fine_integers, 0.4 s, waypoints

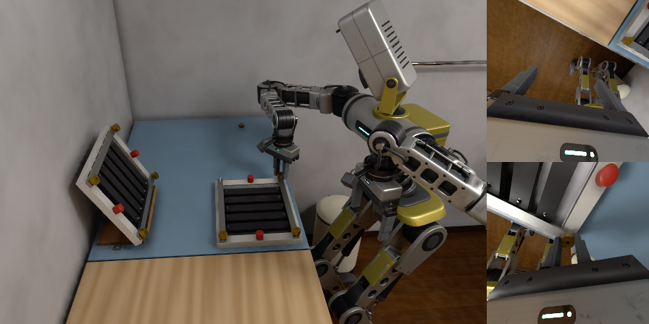R 305 -169 48, 0 0 -100, 45 -89 0, 24. L 300 299 222, 0 0 -100, -7 -100 0, 110. Base. Camera 805 870 818, -28 -80 -53, -94 33 0
30464,-16888,4793,-30559,-7278,19,2450,29996,29938,22173,31392,-1060,51,11000,0,0,0

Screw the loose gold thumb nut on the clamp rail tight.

30455,-16889,4810,-30630,6979,-4,1662,30001,29944,22217,31387,-1057,50,11000,-2,3,1
